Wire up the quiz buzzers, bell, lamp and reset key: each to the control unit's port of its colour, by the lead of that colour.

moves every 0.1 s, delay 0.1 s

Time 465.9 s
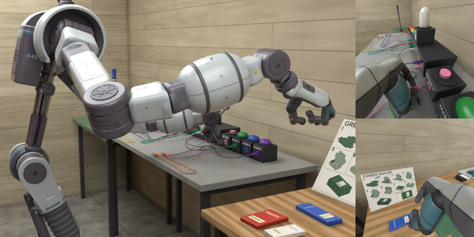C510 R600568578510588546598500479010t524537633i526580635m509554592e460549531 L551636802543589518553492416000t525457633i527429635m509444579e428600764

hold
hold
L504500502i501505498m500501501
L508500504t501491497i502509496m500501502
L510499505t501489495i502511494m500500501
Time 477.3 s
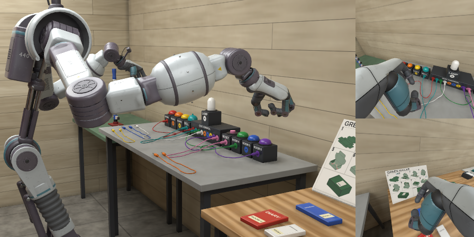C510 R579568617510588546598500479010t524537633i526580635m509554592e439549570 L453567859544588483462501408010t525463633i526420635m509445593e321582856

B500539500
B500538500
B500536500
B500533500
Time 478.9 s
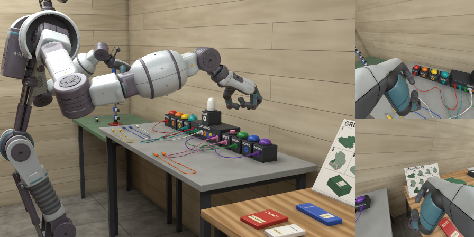C510 R560567652510588546598500478010t524537633i526580635m509554592e421549605 L435567894544588482462501408010t525463633i526420635m509445593e303582890

R499502504
R499506511499499500500
R498512519498499501500
R497518527497498501500e504503503
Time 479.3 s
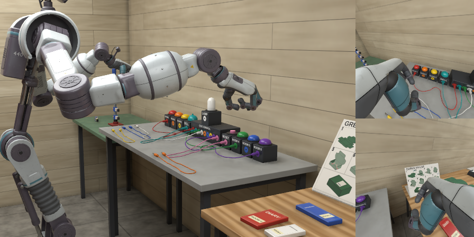C510 R560569654509589545598500479010t524537633i526580635m509554592e421549605 L435567894544588483462501408010t525463633i526420635m509445593e303582890

R495523535497498501500e504507505
R492528542497497501500e505509506
R489531549497496501500e506507506
R485533555497495501500e507508507
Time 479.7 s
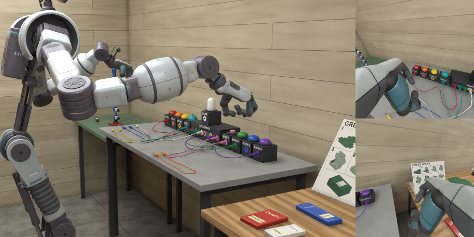C510 R558578667507591542598501482010t524537633i526580635m509554592e422551607 L435567894543588483462501408010t525463633i526420635m509445593e303582891

R481533561497495501500e508508508
R475536565497494501500e507509508
R470535568498493500500e507509508
R465534570499492499500e506509508
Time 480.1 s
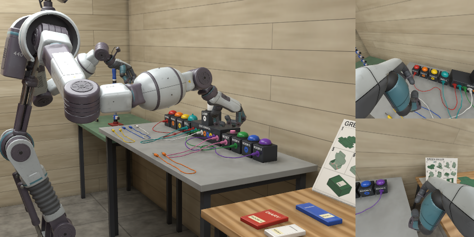C510 R548594695502593537600502490010t524537633i526580635m509554592e426555611 L435567894543588483462501408010t525463633i526420635m509445593e303582891

R460532570501492499500e506509508
R455528568502491499500e506508508
R451526566502491500500e507507508
R449522562503491500500e507506508
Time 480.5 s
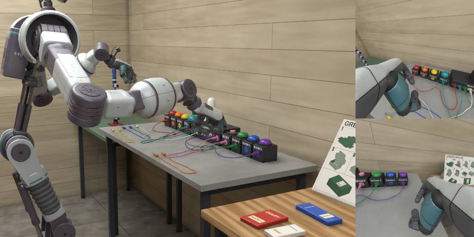C510 R533606720500593537600500500010t524537633i526580635m509554592e428558613 L435567894543588483462501408010t525463633i526420635m509445593e303582890

R448518557504491500500e507505507
R449516551504491501500e506505506
R451511545504492501500e507503506
R455507538505493501500e505502505
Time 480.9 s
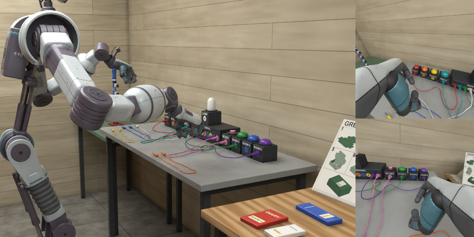C510 R509615746494591540599500514010t524537633i526580635m509554592e432561618 L435567894543588483462501408010t525463633i526420635m509445593e303581890

R460507531504494501500e504502503
R467504524504495501500e504501503
R474502518503496501500e503500502
R482502512502497501500e502500501
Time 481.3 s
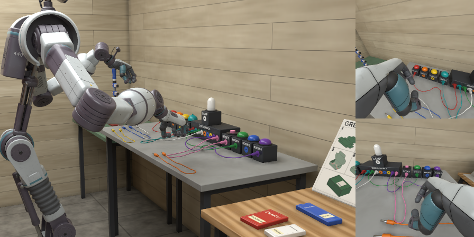C510 R494616757491589544598499521010t524537633i526580635m509554592e433562619 L435567894544588483462501408010t525463633i526420635m509445593e303582891

R491500506e501499501
hold
R500500500
hold
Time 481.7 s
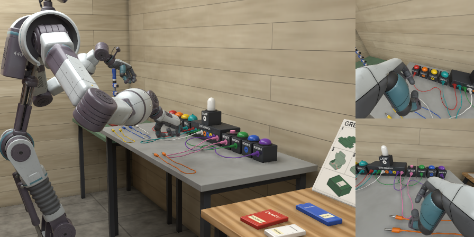C510 R489617761489588545597499524010t524537633i526580635m509554592e433562619 L435567894544588483462501408010t525463633i526420635m509445593e303581890

hold
R497503509500500502500t500502500i500497500
R493508520499499505500t500499500i500499500
R489514532498499507500t500502499i500497499m500500499
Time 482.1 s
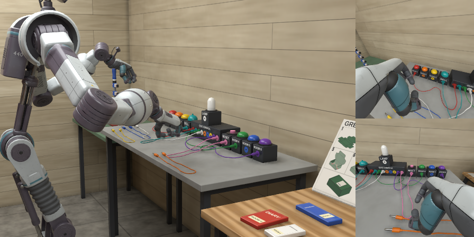C510 R488618763487588546597502524009t524537633i526579635m509554592e434566623 L435567894544588483462501408010t525463633i526420635m509445593e303582890

R487518538498499508500t500501500i500499500m500500501
R487527537498498508500t500500501i500500501
R489533530498499507500t500502499i500497499m500500499
R493535518499499504500t500501500i500499500m499500500e498521520
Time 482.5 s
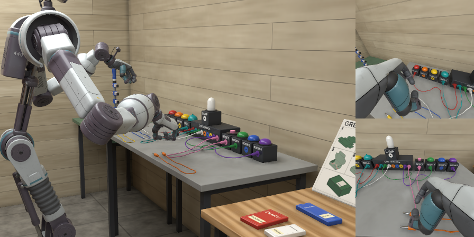C510 R483625776478588543596512525008t524538633i526578635m509554593e436578634 L435567894543588483462501408010t525463633i526420635m509445593e303582890

R497533507500500502500i500499500e495513509
R499527500t500504499i500496499m500500498
R500520498t500500501i500499500m500500501
R502513496t500501500i500501500m500500501
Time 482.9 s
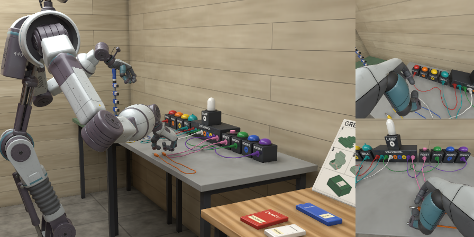C510 R481640780474587542595517526003t524541633i527574635m508554591e434585640 L435567894543588483462501408010t525463633i526420635m509445593e303582891

R502510494
R504506489
R505503485
R506502483
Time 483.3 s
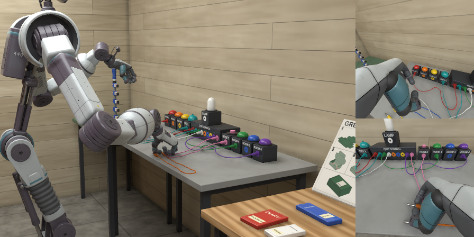C510 R482643777474587542595516526004t525541633i527576635m508554593e433583637 L434567894544588483462501408010t525463633i526420635m509445593e303582890

R506502483t499499501
R507502483t498499501i499501501
R505502486
R501503495
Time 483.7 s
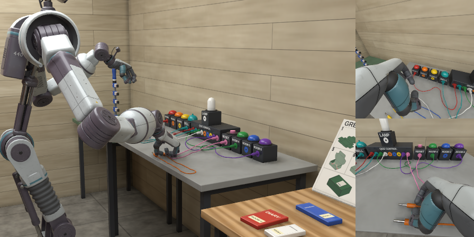C510 R485643771474587542595516526004t524540633i527576634m508554593e433579633 L435567894544588483462501408010t525463633i526420635m509445593e303582890

R497503506
R495503512i499502502
R495503513
R496503509
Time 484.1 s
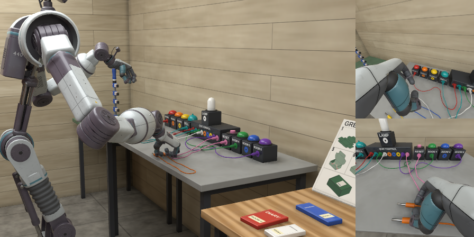C510 R484643773474587542595516526004t524540634i527575634m508554593e433582635 L435567894544588483462501408010t525463633i526420635m509445593e303582890

Rt500501500i499502503
hold
R500503501500500500500
R505504503501500497500i499503503e500501502
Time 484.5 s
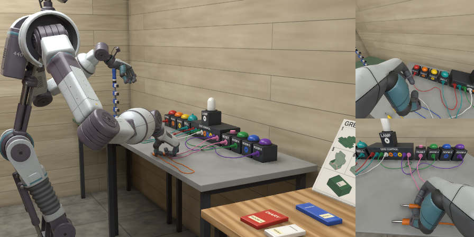C510 R483643774475587542595515526003t524541634i527575635m508554593e433582636 L435567894544588483462501408010t525463633i526420635m509445593e303582890

R511505505502500494500
R515505506502500493500i499505503
R514505506502500493500t501502500i500500502
R509505504t500505500i500496501
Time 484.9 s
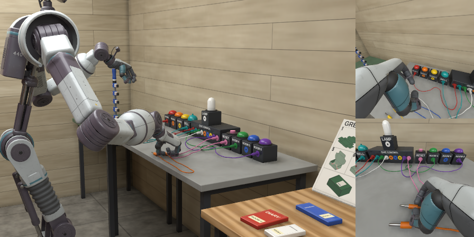C510 R487643776481588544596508526002t524541633i527573635m508554593e432583637 L434567894544588483462501408010t525463633i526420635m509445593e303582890

Rt500501500i500495500
Rt500504499i500498499m500500499
Rt500508497i501495497m500500496
Rt501511496i502492496
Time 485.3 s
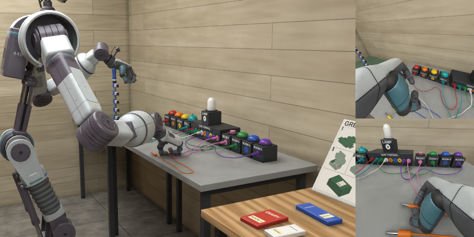C510 R490643777484588545596504526000t525542633i527571635m508554591e431585637 L434567894544588483462501408010t525463633i526420635m509445593e303582890

R500503500m500500496
R500498500i501492496m500500496
R501491500m500500496
R501481501500500499500t500508497i501493497m500500496
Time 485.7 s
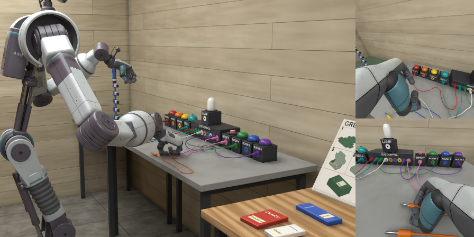C510 R490642777484588545596504526000t524543633i527570635m508554586e432584637 L435567894544588483462501408010t525463633i526420635m509445593e303582890

R500472500500500498500t501505498i501496498m500500496
R499466500500500498500t501504498m500500496
R500463500m501500496e510487494
R500467500500500499500m500501497e510487494
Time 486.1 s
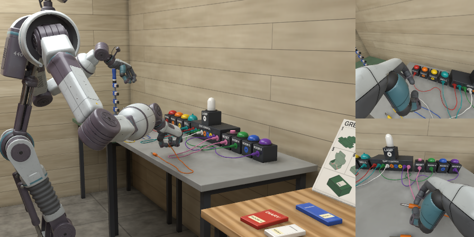C510 R490629777487588545597502526000t524543633i527571636m509554580e434581635 L435567894544588483462501408010t525463633i526420635m509445593e303582890

R500474500501500499500
R499486500
hold
hold
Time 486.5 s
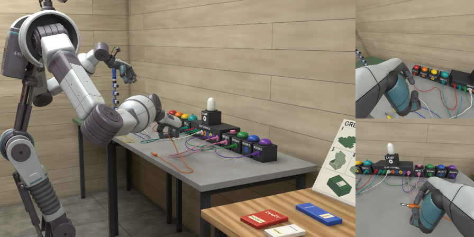C510 R490622777487588546597500526000t524543633i527571635m508555579e436578634 L435567894544588483462501408010t525463633i526420635m509445593e303582890

R501500500
R501500501
R502499506499504500500
R503498513498509501500
R505496522498514502500t500505498
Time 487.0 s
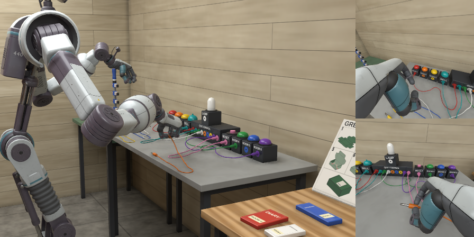C510 R490621778489588546598501522000t524543633i527571635m508555579e436582638 L435567894544588483462501408010t525463633i526420635m509445593e303582890

R507495527498517502500
R507495531497519503500t501506497i501495497
R507495531497520503500t501507497i501494497e505533560
R508494532498521503500t501508497i501493497e506528562
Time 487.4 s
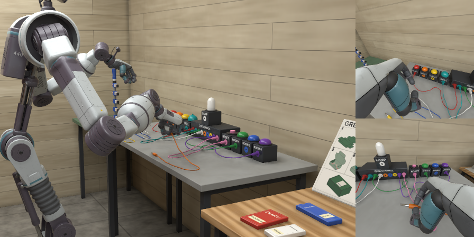C510 R493620787495589545600505502000t524543633i527571635m508555579e436593653 L435567894543588483462501408010t525463633i526420635m509445593e303582890

R508495531498521503500t501509496i501492496
R508495532498520503500
R508496532497520503500t502509496i502491496
R508497532498520503500
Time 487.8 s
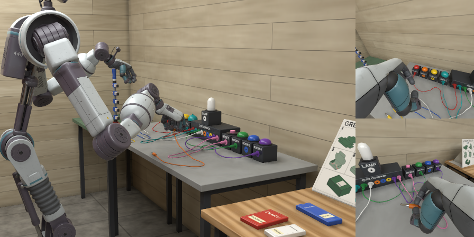C510 R497617801505590543595510470000t523544633i527571635m508555579e438605685 L435567894543588483462501408010t525463633i526420635m509445593e303582890

R508497532498521503500
R508499531499521503500e503503562
R508499532499520503500
R508501532499520504500
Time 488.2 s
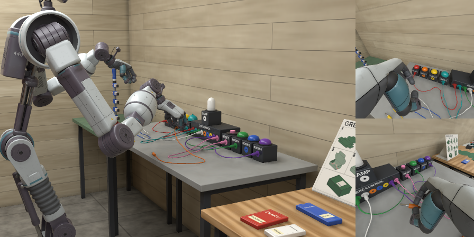C510 R501616813512591540583513446000t524544633i528570636m508555579e438607704 L435567894543588483462501408010t525463633i526420635m509445593e303582890

R508503532499520504500
R508505531500520503500
R509507531500520503500
R510509532501520503500e497487553
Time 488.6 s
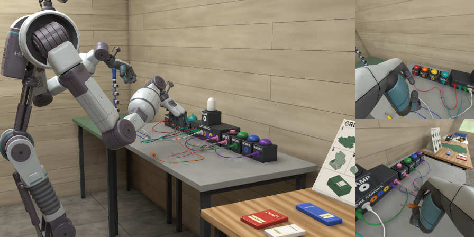C510 R505618827518592535561517423000t524544633i528570636m508555579e436605734 L435567894543588483462501408010t525463633i526420635m509445593e303582890

R512512533501519503500e500484550
R515515530501517502500e508480540
R517518527501513502500e518476528
R521518521501508501500e525474516
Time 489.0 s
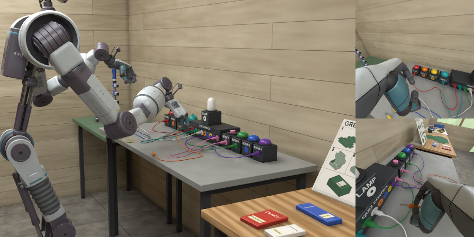C510 R511624840523592531538520410000t524544633i528570636m508555579e440596751 L435567894543588483462501408010t525463633i526420635m509445593e303582891

R522520516501504500500e524476509
R521519511e518482507
R517516509e513486506
R510509505e508492503
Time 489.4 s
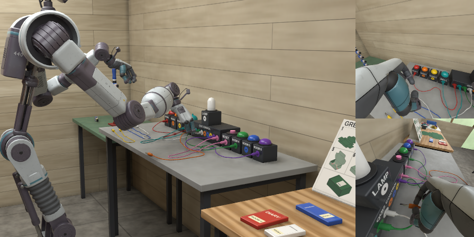C510 R519631846525592529533521408000t524544633i528570636m508555579e446589755 L435567894544588483462501408010t525463633i526420635m509445593e303582890

hold
R500500500t502508496i501493496
Rt501505498i500496498
hold
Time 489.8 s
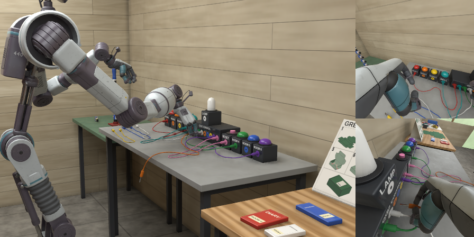C510 R521633847524592530533521408000t524543633i528570636m508555579e448587755 L435567894544588483462501408010t525463633i526420635m509445593e303582890

Ri500496498
hold
hold
hold
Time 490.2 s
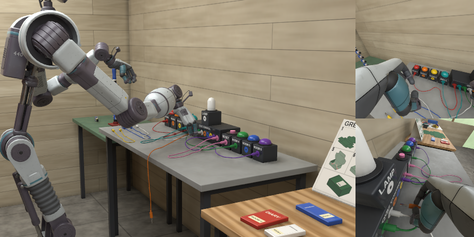C510 R521633847524592530533521408000t524543633i527571636m508555579e448587755 L435567894544588483462501408010t525463633i526420635m509445593e303582890

hold
hold
R504499501
R509498502499501500500
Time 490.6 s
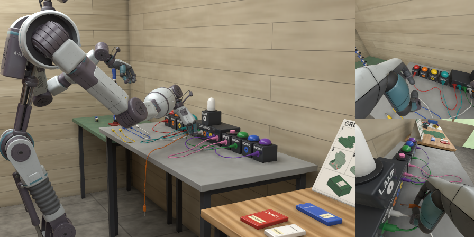C510 R521633847524592530533521408000t524543633i527571636m508555579e448587755 L435567894544588483462501408010t525463633i526420635m509445593e303582890

R510498503e507491505
R508500503500501499500e508491503
R507500502e508492501
R507498503e508491502
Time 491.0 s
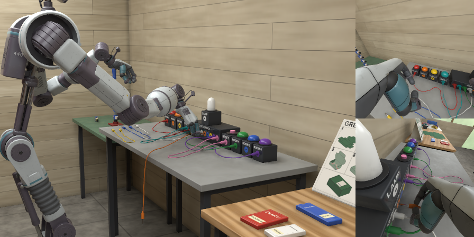C510 R525633848525592529532520408000t524543633i527571636m508555579e450584757 L435568894543588483462500408010t525463633i526420635m509445593e303582890

R504500502e505494501
hold
hold
hold
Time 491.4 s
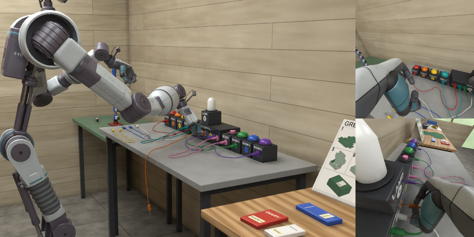C510 R527632849526592530532521408000t524543633i527571636m508555579e452582758 L435567894544588483462501408010t525463633i526420635m509445593e303582890

hold
hold
hold
hold
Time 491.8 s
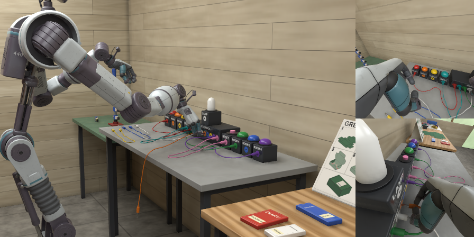C510 R527632849526592530532521408000t524543633i527571636m508555579e452582757 L435567894544588483462501408010t525463633i526420635m509445593e303582890

hold
hold
hold
hold
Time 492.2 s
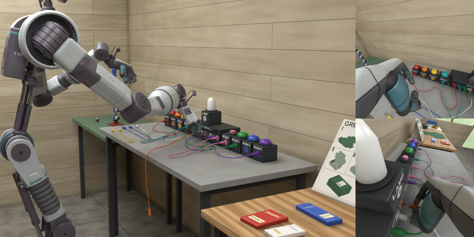C510 R527633849526592530532521408000t524543633i527571636m508555579e452582757 L435567894544588483462501408010t525463633i526420635m509445593e303582890

R502501501500500499500
R503502502501500497500
R504502502501500497500
R503502502501500497500
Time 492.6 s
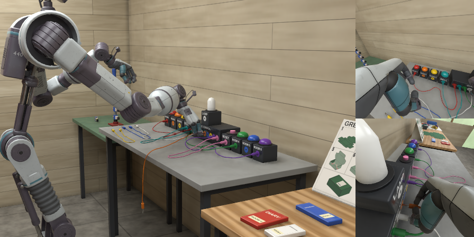C510 R527633849528591530533521408000t524543633i527571636m508555579e452582757 L435567894544588483462501408010t525463633i526420635m509445593e303582890

hold
hold
Rt502506498i501494497
hold
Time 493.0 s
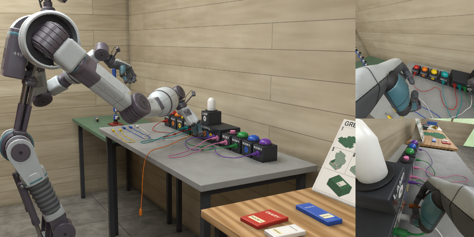C510 R528633850530590531533521408000t524544633i527571636m508555579e452582757 L435567894544588483462501408010t525463633i526420635m509445593e303582890

R501500500t502507497i501493496
Rt502508497i502492496
Rt502509496i502491495
hold
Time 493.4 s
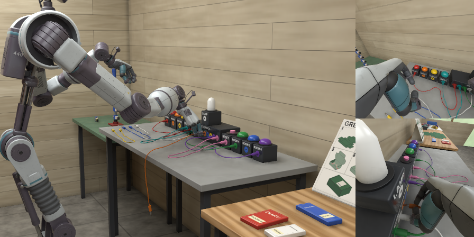C510 R528633850530590531533521408000t524544633i527571635m508555579e452582757 L435567894544588483462501408010t525463633i526420635m509445593e303582890

hold
R501501501501500498500
R502502501502500496500t503515492i502485492m500500501
R504503501501500496500t504523487i504478486
